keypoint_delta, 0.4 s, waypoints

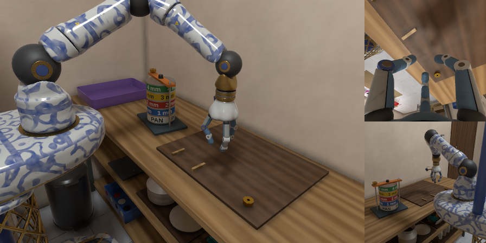R 135 410 700, 0 100 -2, 91 -1 -40, 44, tips 0 -30 146, 26 15 147, -25 15 146. Base. Camera 553, 1 43 90, 100 -3 0

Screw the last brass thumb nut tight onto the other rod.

R568575370500499474502499526t500500500i500500500m500500500 B500500500
